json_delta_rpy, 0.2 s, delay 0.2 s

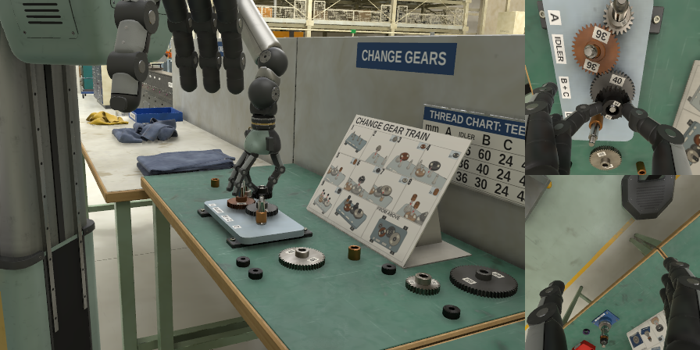R 375 -396 423, 0 0 -100, 0 100 0, 126, tips 0 -75 145, 23 74 147, 0 74 147, -23 74 147. L 206 429 104, 0 0 -100, 79 62 0, 21, tips 0 20 144, 23 -78 145, 0 -19 146, -23 -78 145. Base. Camera 553 -763 450, -27 93 -25, 96 28 2

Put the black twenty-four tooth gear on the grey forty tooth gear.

{"left": {"position": {"x": -0.6, "y": -0.5, "z": -3.3}, "rotation": {"roll": 0.0, "pitch": 0.1, "yaw": -0.2}, "grip": 0.05}}
